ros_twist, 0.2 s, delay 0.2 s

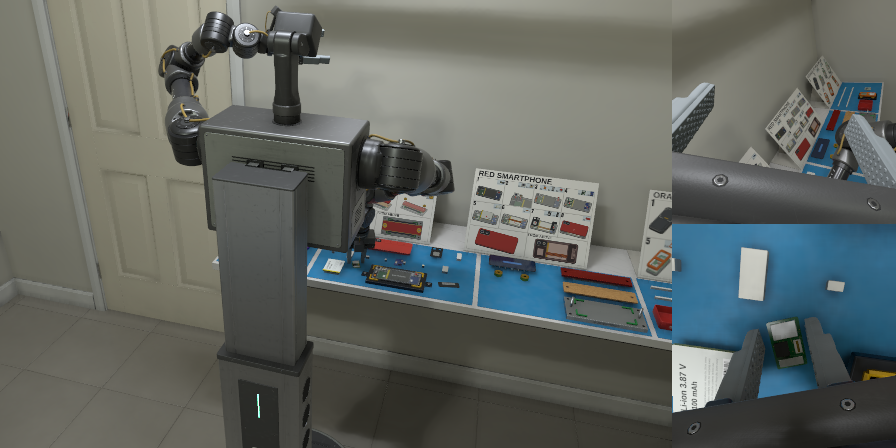R 495 -78 17, 23 9 -97, 36 -93 0, 35. L 406 27 735, 46 -88 -7, -82 -39 -42, 110. Base. Camera -1124 -441 1033, 85 23 -47, 28 -96 3

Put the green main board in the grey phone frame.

right_twist: {linear: {x: 0.001, y: 0.001, z: -0.002}, angular: {x: 0.00, y: 0.00, z: 0.00}}
right_gripper: {position: 0.035}
left_twist: {linear: {x: 0.000, y: 0.000, z: 0.000}, angular: {x: 0.00, y: 0.00, z: 0.00}}
left_gripper: {position: 0.110}
cmd_vel: {linear: {x: 0.000, y: 0.000}, angular: {z: 0.00}}
